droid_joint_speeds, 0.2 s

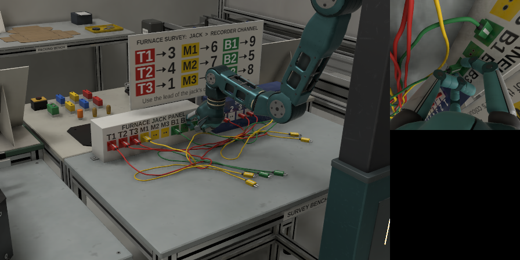R joints -11 14 90 -1 -99 13, 559 68 55, 69 -2 -72, 72 -2 70, 35, tips 0 29 106, 19 11 152, -22 13 152. Torso joints 783. Base. Camera -776 1017 730, 76 -53 -39, -56 -82 3

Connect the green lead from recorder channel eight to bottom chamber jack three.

[0.00, 0.00, -0.01, 0.00, 0.00, 0.00, 0.72, 0.000, 0.000, 0.000, 0.025, 0.016, -0.003, 0.000, 0.000, 0.000, 0.000, 0.000, 0.000, 0.00]
